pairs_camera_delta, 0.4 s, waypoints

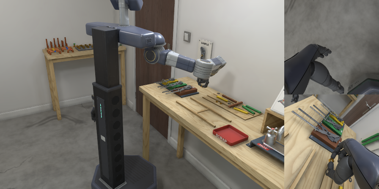R 415 -50 1726, 0 91 41, -46 -37 81, 3, tips 18 34 106, 18 59 108, 6 45 63, -10 42 56, -22 42 51. L -378 227 2212, 26 97 -1, 49 -14 -86, 96, tips 15 12 123, 21 -106 124, 4 -106 125, -13 -107 122, -28 -104 102. Base. Camera 1612, 0 -91 -41

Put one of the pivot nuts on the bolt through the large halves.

R: position x=-40 y=-21 z=+46 rotation rx=+0.1 ry=-33.7 rz=-15.0 grip=-2 thumb thumb_x=+0 thumb_y=+3 thumb_z=-2 index index_x=+0 index_y=-5 index_z=-2 middle middle_x=+0 middle_y=+0 middle_z=+0 ring ring_x=-1 ring_y=+0 ring_z=+0 little little_x=+1 little_y=-1 little_z=+1 | L: position x=+0 y=+0 z=+1 rotation rx=+0.0 ry=+0.0 rz=-0.1 | base forward=+0 left=+0 turn_left=+0.0
